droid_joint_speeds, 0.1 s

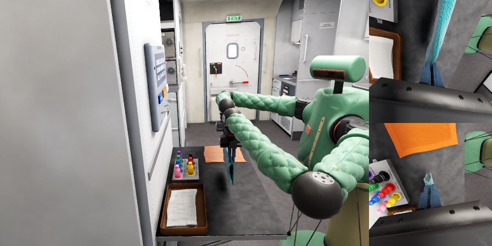R joints 93 40 -82 125 -83 97 -3, 593 -69 180, 0 0 -100, -100 2 0, 4. L joints 92 48 -81 127 96 -98 -12, 601 146 180, 0 0 -100, -100 2 0, 4. Torso joints 576. Base. Camera 776 1135 694, 4 -95 -31, -100 -2 -5

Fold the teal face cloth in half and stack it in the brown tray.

[0.00, -0.29, -0.02, -0.19, -0.03, -0.01, 0.10, 0.98, 0.03, 0.26, -0.04, -0.04, 0.00, 0.02, -0.30, 0.98, 0.002, 0.000, 0.000, 0.00]
